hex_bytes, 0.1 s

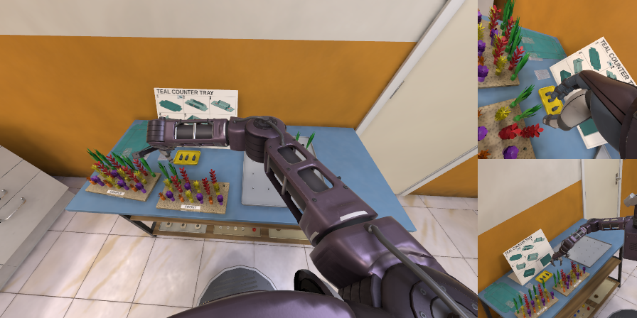R -259 448 389, 0 100 0, -51 0 86, 35, tips 13 17 105, 20 59 106, 6 68 108, -8 34 56, -18 33 50. Base. Head -12 50. Camera 645, 0 77 64, 100 0 0

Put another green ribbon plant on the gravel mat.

6E87DE7A77FD7FF834A328008008008008008007FF7E57FC800800800800800800800800800800800
